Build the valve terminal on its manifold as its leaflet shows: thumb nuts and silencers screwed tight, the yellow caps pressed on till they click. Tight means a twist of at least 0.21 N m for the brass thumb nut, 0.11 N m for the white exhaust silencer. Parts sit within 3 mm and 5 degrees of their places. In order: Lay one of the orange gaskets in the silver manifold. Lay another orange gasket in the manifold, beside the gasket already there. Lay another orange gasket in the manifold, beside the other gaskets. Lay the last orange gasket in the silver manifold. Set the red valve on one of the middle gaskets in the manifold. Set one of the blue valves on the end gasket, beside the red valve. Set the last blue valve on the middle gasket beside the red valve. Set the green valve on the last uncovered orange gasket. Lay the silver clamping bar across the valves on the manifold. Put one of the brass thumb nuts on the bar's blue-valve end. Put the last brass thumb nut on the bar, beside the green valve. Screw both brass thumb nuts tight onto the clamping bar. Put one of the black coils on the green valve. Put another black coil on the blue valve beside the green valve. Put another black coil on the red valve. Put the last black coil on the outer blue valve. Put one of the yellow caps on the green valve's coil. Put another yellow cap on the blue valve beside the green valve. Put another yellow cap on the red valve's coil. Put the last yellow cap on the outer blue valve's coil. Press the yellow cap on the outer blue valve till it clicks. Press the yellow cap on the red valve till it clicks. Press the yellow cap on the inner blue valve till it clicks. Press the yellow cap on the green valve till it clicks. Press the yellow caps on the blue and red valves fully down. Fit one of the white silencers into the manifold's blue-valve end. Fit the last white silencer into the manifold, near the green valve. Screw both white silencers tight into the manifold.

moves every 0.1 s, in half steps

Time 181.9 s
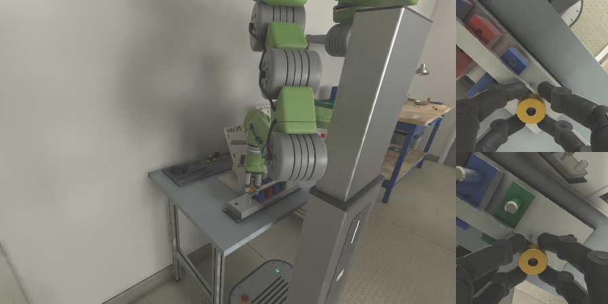C523 R571615460500600500527500596009t518488647i518513647m482513646r482487646e645553481 L529615426500600500490500401009t518512647i518487646m482487647r482513647e537546350

Rt500505500i500495500m500495500r500505500 Lt500495500i500505500m500505500r500495500
Rt500505500i500499500m500495500r500505500 Lt500495500i500505500m500505500r500495500
Rt500499500m500495500r500505500 Lt500497500i500505500m500505500r500495500
Rm500495500r500505500 Lt500501500i500506500m500501500r500495500
Rt500505498i500493498m500494498r500505498 Lt500495498i500507497m500507497r500494497
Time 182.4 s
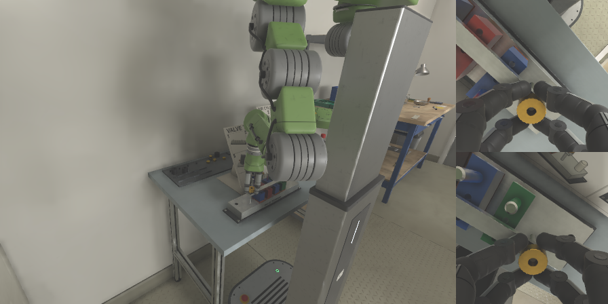C523 R571615460500600500527500596007t518489647i518512647m482508647r482493647e645553481 L529615426500600500490500401002t518509647i518492648m482491647r482508647e537546350

Rt500515494i500481492m500484492r500515492 Lt500486493i500518490m500519490r500483490
Rt500519491i500475487m500479487r500521487 Lt500482491i500522487m500523487r500478487
Rt500517492i500476487m500477487r500522487 Li500522488m500523488r500479488
R500498500500508500500t499513493i500479489m500482490r500517490 L500498500500508500500m500521489
R500498500500546500500 L500498500500548500500
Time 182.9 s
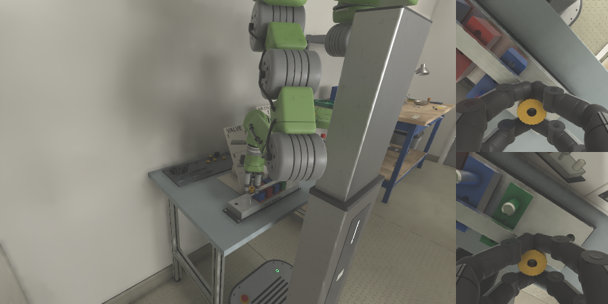C523 R571615461500600500534500594000t519496645i518507645m482504645r482498644e645553481 L529615426500600500482500402000t519505645i518494646m482494645r482505645e537546350

R499498502500588500500 L500498500500590500500
R499498502500608500500 L500498500500608500500t499485492i500522487m500522488r500478488
R500498500500610500500t499515492i500477487m500479487r500520489 L500498500500612500500t499483491i500525485m500524486r500475486
R500498500500610500500t499517491i500474485m500476485r500523487 L500498500500612500500t499481489i500528482m500527483r500473483
R500498500500612500500t499519489i500472482m500473482r500525484 L500498500500612500500i500529481m500528482r500472482
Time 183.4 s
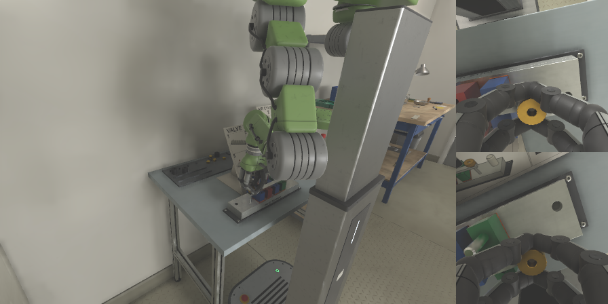C523 R571615461500600500598500520000t519496645i518507645m482503645r482498645e645555481 L529615426500600500406500465000t519502644i518495645m482494645r482505645e538545350

R500498500500612500500 L499496502500612500500t499483490i500528482m500529482r500471482
R500498500500610500500 L500496500500610500500
R500498500500610500500t499519489i500472483 L500498500500610500500
R500498500500612500500 L500498500500612500500
R500498500500612500500 L500496500500612500500
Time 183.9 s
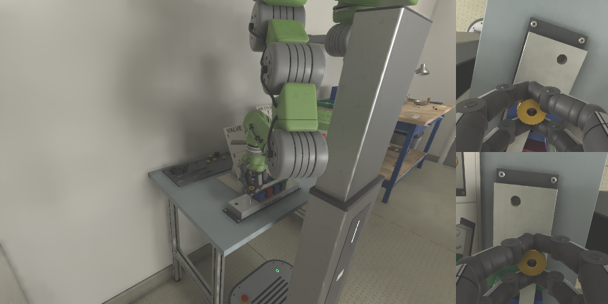C523 R571615461500600500565500424000t519496645i518507645m482503645r482498644e645556481 L529615426500600500424500564000t519501644i518495646m482495645r482505645e538545351

R500498500500610500500e500500500 L500496500500612500500e497502497
R500498500500610500500 L500498500502612501500
R500498500500610500500 L500498500502612501500
R500498500499612502500 L500496500500612500500i500529481
R500498500499612502500 L499496502500612500500
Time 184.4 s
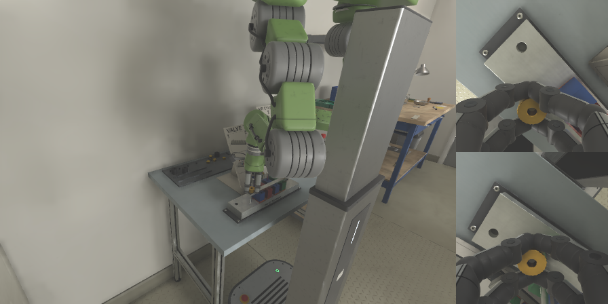C523 R571615461499600500466500406000t519496645i518507645m482503645r482498644e645557481 L529615426500600500520500598000t519501644i518494646m482495645r482505646e537544350

R500498500498612499500 L499498502500612500500
R500498500498612499500 L500496500500612500500
R501498498500610500500 L500496500500612500500
R501498498500610500500 L499498502501612498500
R500498500500610500500 L499496502501612498500
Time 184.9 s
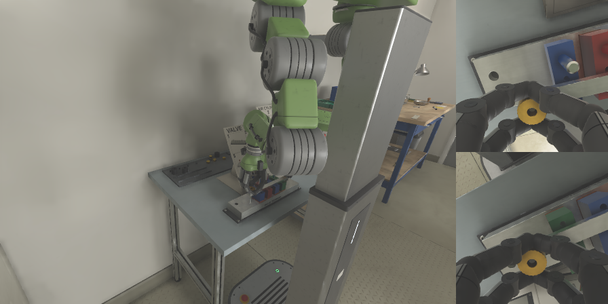C523 R571615461500600500401500484000t519496645i518507645m482503645r482498644e645558481 L529615426500600500595500530000t519501644i518494646m482495645r482505646e537543350

R500498500500604500500 L499496502502612501500
R500496500500564500500 L499496502502612501500
R500498500500522500500 L499496502500604500500
Rt499517490i500475485m500476485r500522486 L499496502500564500500
Rt499514492i500478488m500480488r500519489 L500496500500522500500
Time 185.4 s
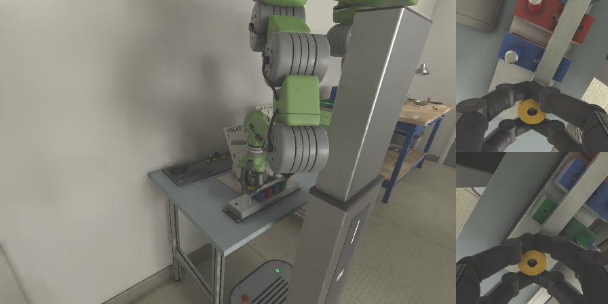C523 R571615461500600501403500523000t519496645i518507645m482504645r482498644e645559481 L529615426500600500587500452000t519501644i518494646m482495645r482505646e537542350

Rt499513493i500480489m500481489r500517490
Lt499486492i500526484m500525485r500474484e504524498
Lt499490495i500521488m500520489r500479488
Le504522498
Rt499514492i500478488m500480488r500519489
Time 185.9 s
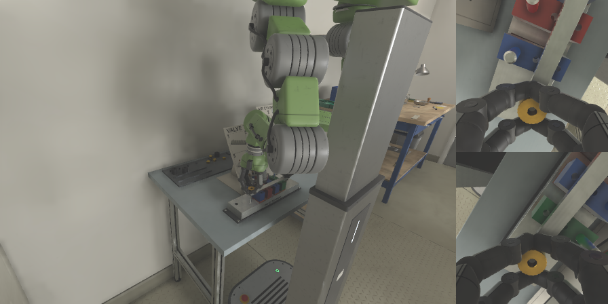C523 R571615461500600500403500523000t519496645i518507645m482503645r482498644e645559481 L529615426500600500587500450000t520501644i518495646m482495646r482505646e537542350

Lm500521488
Rt499512494i500481490m500483490r500516491 Lt499492495i500519490m500518490r500481490
Rt499502498i500492496m500494496r500504497 Lt499501499i500507496m500507496r500493496
R500498500500498500500t499492501i500505500m500508501r500491502 L500498500500498500500t499512502i500494500m500494500r500506500
Rt499488501i500510501m500513502r500486502 Lt499515503i500488501m500489501r500511501e499506502
R501496498500492500500t499488502i500511501m500516503r500484503 L500496500500492500500t499516503i500486502m500489501r500512501
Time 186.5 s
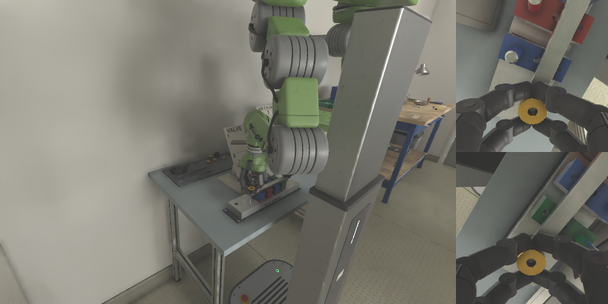C523 R571615461500600500402500522000t519492645i518508645m482505644r482495644e645559480 L529615426500600500587500451000t519506645i518494645m482493645r482508646e537543350

R501498498500482500500t499490501i500510501m500514502r500486502e500500503 L500498500500482500500t499511501i500488501m500490501r500511501e501512498
R500500500500456500500t500497500i500503500m500505500r500493501 L500500500500456500500t500503500i500496500m500496500r500505500
R500500500500422500500t500501500m500499500r500499500 L502500501500420500500t500499500i500500499m500499500r500501500
R499500502500400500500i500498500r500503500 L500500500498398499500i500502500m500501500r500498500
R499500502500394500500m500498500 L499500502498392499500
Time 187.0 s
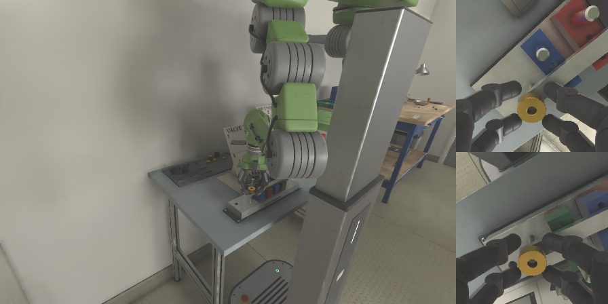C523 R571615461500600500406500467019t518483647i518518646m482517647r482481647e645558481 L529615426500600500600500505019t519517647i518482646m482482646r482518647e538545350

R500500500500392500500 L500500500500392500500t500499500
R500500500500392500500 L500500500500390500500
R500500500500392500500 L500500500500390500500
R499500502500392500500 L500500500500390500500
R500500503500394500500 L499500502500392500500
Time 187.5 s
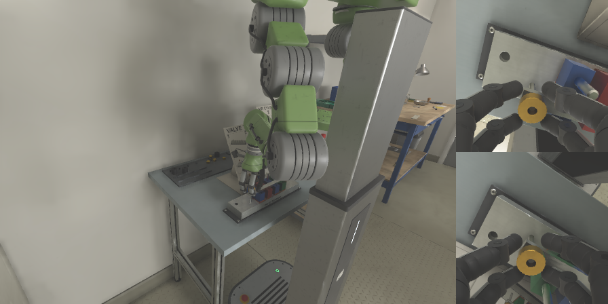C523 R571615461500600500480500402017t518484647i518517646m482517647r482483647e645557480 L529615426500600500545500589017t519516647i518483647m482483646r482517647e538546350

R500500500500394500500 L500500500498392499500
R500500500500392500500 L500500500498392499500
R500498500500392500500 L499498502499390502500
R500498500500392500500 L500500500499390502500
R500500500500392500500 L500500500500390500500
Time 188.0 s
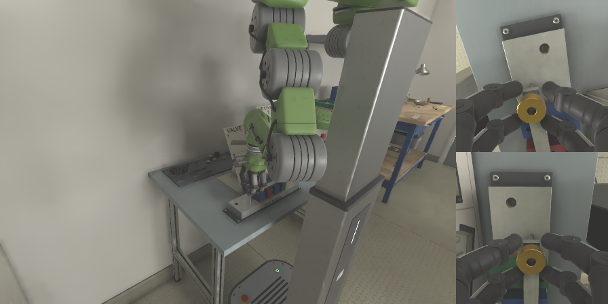C523 R571615460500600500573500432017t518484647i518517646m482517647r482483647e645556480 L529615426500600500446500584017t519516647i518483647m482483646r482517647e537547350

R499500502502392501500 L500500503500390500500
R499500502502394501500 L502500501500392500500
R502500501500394500500 L500500500500392500500
R502500501500392500500 L500500500500392500500
R500500500500392500500 L500500500500390500500
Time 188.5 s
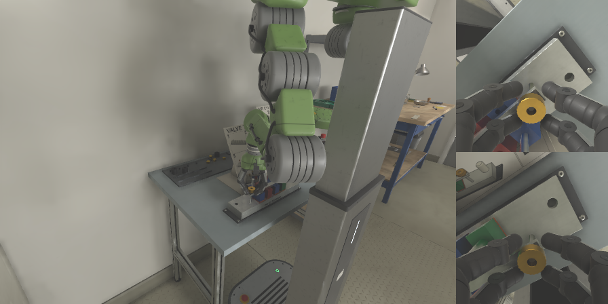C523 R571615461500600500596500528017t518484647i518517646m482517647r482483647e645554481 L529615426500600500400500495017t519516647i518483647m482483646r482517647e537547350

R497500500500392500500 L499500502501390498500
R499498502500392500500e501504498 L499500502501390498500e513498500
R502500501500394500500 L500498500500392500500
R500500500500418500500 L500498500498392499500
R500500500500460500500 L502500501500390500500
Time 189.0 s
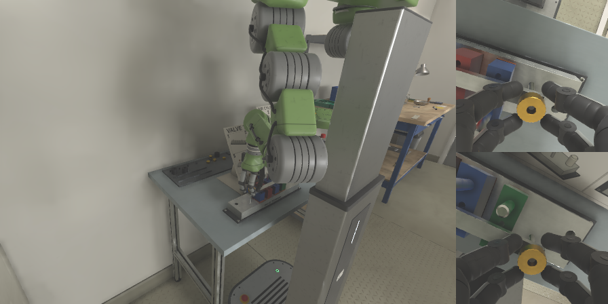C523 R571615461500600500538500593017t518484647i518517646m482517647r482483647e645553481 L529615426500600500445500417017t519516647i518483647m482483646r482517647e538547350

L502500501500416500500
L500500500500460500500
hold
hold
hold
Rt500505500i500496500m500495500r500505500 Lt500494500i500505500m500505500r500495500
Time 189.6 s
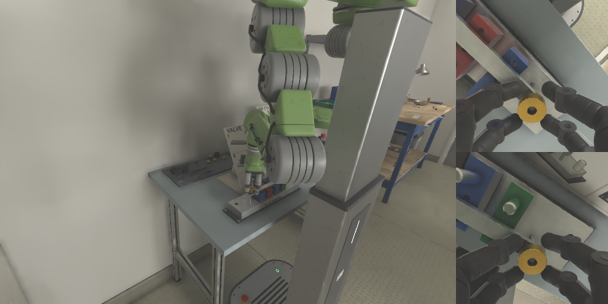C523 R571615461500600500529500596017t518484647i518517646m482517647r482484647e645553481 L529615426500600500491500400017t519516647i518483647m482483646r482517647e537547350

hold
Rt500505500i500495500m500495500r500505500 Lt500494500i500505500m500505500r500495500
Rt500505500i500495500m500495500r500506500 Lt500494500i500505500m500505500r500495500
Rt500506500i500495500m500495500r500505500 Lt500495500i500505500m500505500r500495500
Rt500500499i500495500m500495500r500506500 Lt500499500i500505500m500505500r500495500
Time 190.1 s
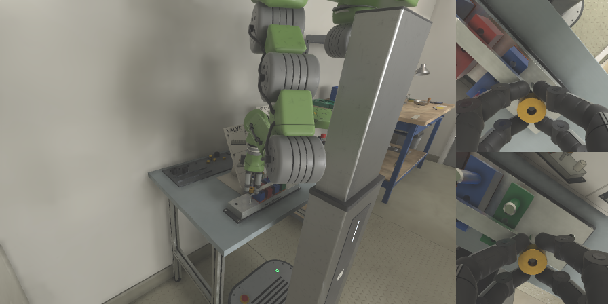C523 R571615461500600500529500596004t518491647i518511647m482510647r482491647e645553481 L529615426500600500491500400002t519508647i518490647m482490647r482510647e537547350

Ri500500499m500495500r500503500 Li500506500m500502500r500494500
Rt500506498i500494497m500494497r500507497 Lt500494497i500507497m500506497r500494497
Rt500515494i500483491m500484491r500517490 Lt500485493i500517491m500517491r500484491
Rt500519492i500476488m500478487r500523486 Lt500481491i500522487m500523488r500478487
R500498500500526500500i500478489r500522488 L499498502500526500500
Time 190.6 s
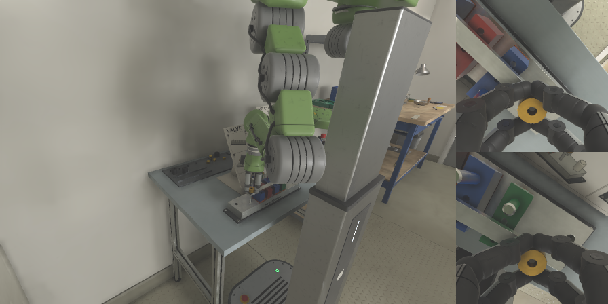C523 R571615461500600500531500595000t519495645i518507645m482506645r482494645e645553481 L529615426500600500488500401000t519504646i518493646m482494645r482506645e537547350

R500498500500570500500m500480489r500521489 L500498500500572500500i500521488
R500498500500600500500 L500498500500602500500
R500498500500610500500t499515492i500478488m500478487r500523487 L500498500500610500500t499484491i500525486m500522487r500477487
R500498500500612500500t499518490i500475485m500475485r500526484 L500498500500612500500t499482489i500527483m500525484r500474484
R500498500500612500500t499520488i500472483m500472482r500529481 L500498500500612500500t499480488i500530481m500528483r500471482
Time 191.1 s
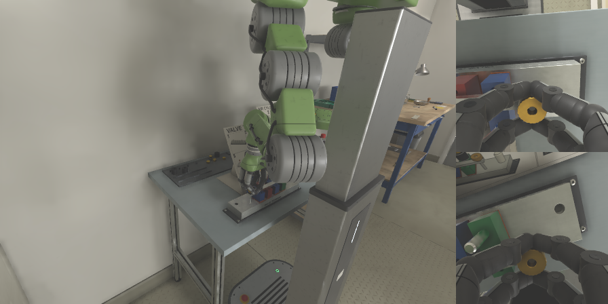C523 R571615461500600500596500529000t519496645i518506645m482504644r482497644e645555480 L529615426500600500411500454000t520504645i518493646m482495645r482505645e537547350

R499498502500612500500m500474484r500526483 L500498500500612500500
R499498502500610500500 L500498500500612500500r500472482
R500496500500610500500 L499498502500612500500m500527483
R500498500500612500500m500474483 L499498502500612500500
R500498500500610500500 L500498500502612501500
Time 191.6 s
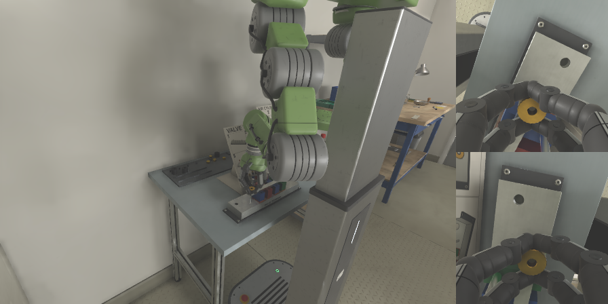C523 R571615461500600500572500430000t519496645i518506645m482504645r482498644e645557480 L529615426500600500417500555000t520501644i518494646m482495645r482505645e538546351

R500496500500610500500 L500498500502612501500
R500498500500612500500 L499498502500612500500
R500498500500612500500 L499498502500612500500
R500496500500610500500 L500498500502612501500
R500496500500612500500 L500498500502612501500
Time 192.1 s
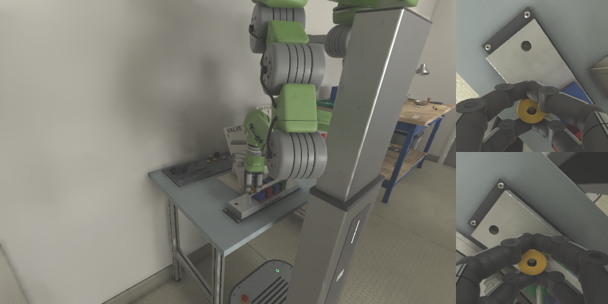C523 R571615461500600501485501401000t519496645i518506645m482504645r482498644e645558481 L529615426500600500498500600000t520500643i518493646m482495645r482505645e537545350

R500498500499612502500 L499498502500612500500
R500498500499610502500 L499498502500612500500i500531480
R500496500498610499500e500500500 L499498502500612500500e504502498
R500496500498610499500 L499498502500612500500t498485491
R500498500500612500500e501498498 L499496502500612500500e503504497
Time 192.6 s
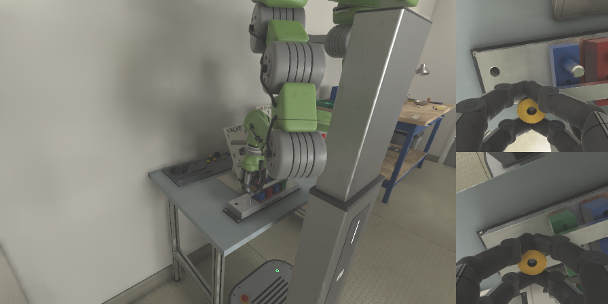C523 R571615461500600500403500475000t519496645i518506645m482504645r482498644e645559480 L529615426500600500592500540000t520499643i518492647m482495645r482505645e537545350

R500498500500612500500 L499498502500610500500
R500496500500586500500 L499498502500610500500
R498496499500540500500 L499496502500612500500
Rt499517491i500475486m500476486r500522487 L499496502501586498500
Rt499514493i500479489m500480489r500518490 L499498502501542498500
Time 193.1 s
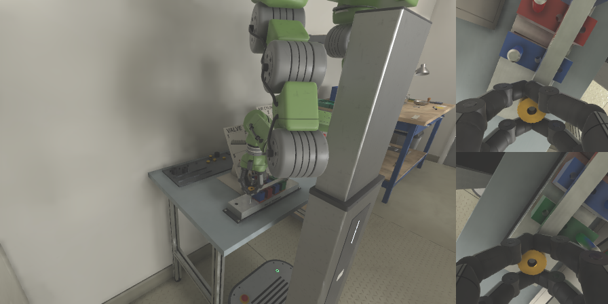C523 R571615461500600500403500525000t519496645i518506645m482504645r482498644e645559480 L529615426500600500588500453000t520499643i518491648m482495645r482505645e538544350

Rt499517491i500476486m500477486r500521487
Rt499519489i500473484m500474483r500524485
Rt499520488i500471482m500473482r500525483
Rt499517490i500474485m500476485r500522486 Lt499487492i500530481m500524485r500475484
Rt499506495i500488493m500490493r500508494 L499496502500498500500t499499498i500516490m500511493r500488493
